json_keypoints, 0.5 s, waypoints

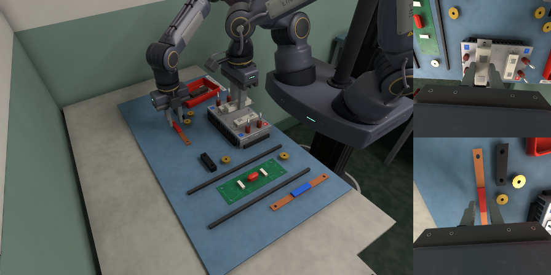R 592 -158 45, 0 0 -100, -100 2 0, 26. L 442 -15 136, 0 0 -100, -5 -100 0, 25. Base. Camera 804 458 551, -34 -65 -68, -85 52 -6
{"right": {"points": [592.5, -157.5, 164.6, 615.5, -158.2, 44.6, 569.4, -157.1, 44.6]}, "left": {"points": [441.1, -15.2, 256.1, 440.4, -37.3, 136.0, 442.6, 7.7, 136.2]}, "base": [0.0, 0.0, 0.000]}

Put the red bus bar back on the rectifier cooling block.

{"right": {"points": [592.5, -157.0, 164.4, 615.5, -157.6, 44.4, 569.4, -156.5, 44.4]}, "left": {"points": [410.9, -53.4, 209.6, 410.8, -63.6, 89.7, 411.3, -43.4, 89.6]}, "base": [0.0, -0.1, 0.000]}
